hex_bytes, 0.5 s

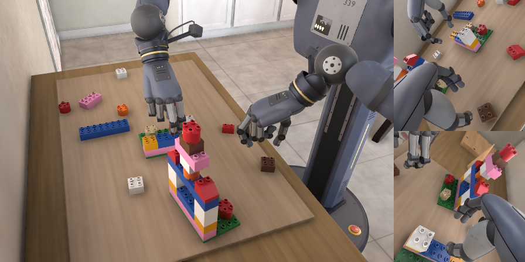R -49 455 616, 3 100 -1, 30 -1 -95, 44, tips 15 17 125, 24 76 125, 6 76 125, -10 40 66, -22 39 58. L 151 474 577, 1 100 0, 100 -1 -7, 44, tips 15 -17 124, 23 -76 125, 6 -76 125, -10 -40 66, -21 -39 59. Base. Camera 576, 1 62 79, 100 -1 0

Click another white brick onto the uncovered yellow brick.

3EAACB9D28237D78948C280080080080080080080080080080080080080A7FF80E8008008008008008008B8800800800800800800800800800800800800800800800800800800
